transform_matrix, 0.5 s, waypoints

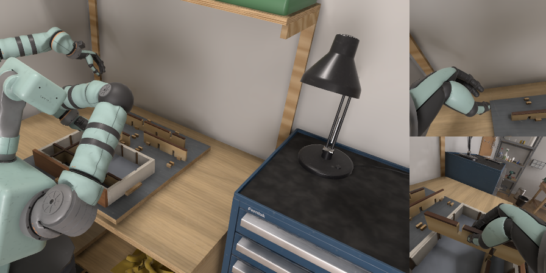R 461 34 144, 49 0 -87, 2 -100 1, 3, tips 13 31 105, 18 46 106, 4 47 105. L 703 303 234, 21 -51 -84, -93 -38 0, 22, tips 13 -22 105, 18 -57 105, 3 -57 105. Base. Camera -238 -817 839, 72 46 -52, 58 -81 8
right matrix: 0.870 0.019 0.493 0.461 0.024 -1.000 -0.003 0.034 0.493 0.014 -0.870 0.144; gripper: 0.003; thumb: 0.013 0.031 0.105; index: 0.018 0.046 0.106; middle: 0.004 0.047 0.105
left matrix: 0.313 -0.926 0.209 0.703 -0.776 -0.377 -0.506 0.303 0.548 -0.004 -0.837 0.234; gripper: 0.022; thumb: 0.013 -0.022 0.105; index: 0.018 -0.057 0.105; middle: 0.003 -0.057 0.105
base: 0.000 0.000 0.000

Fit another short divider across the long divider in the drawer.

right matrix: 0.873 -0.006 0.488 0.449 0.003 -1.000 -0.018 0.027 0.488 0.017 -0.872 0.133; gripper: 0.000; thumb: 0.016 0.046 0.100; index: 0.017 0.035 0.102; middle: 0.004 0.042 0.102
left matrix: 0.313 -0.926 0.209 0.703 -0.776 -0.377 -0.506 0.303 0.547 -0.004 -0.837 0.234
